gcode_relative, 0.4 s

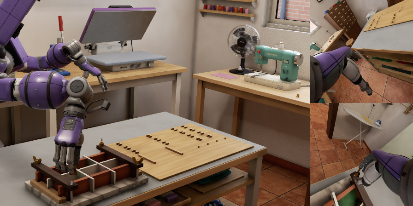R 521 -628 131, 0 0 -100, -19 -98 0, 30, tips 16 23 125, 21 71 126, 4 65 124, -13 64 121. L 455 302 121, 0 0 -100, -100 0 0, 96, tips 15 12 123, 21 -106 124, 4 -106 125, -13 -107 122. Base. Camera 729 -1794 654, 1 96 -27, 100 0 4

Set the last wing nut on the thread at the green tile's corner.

T1 G91 G1 X-1.1 Y-4.7 Z-8.9 A0.3 B-0.1 C-1.5 S14.4
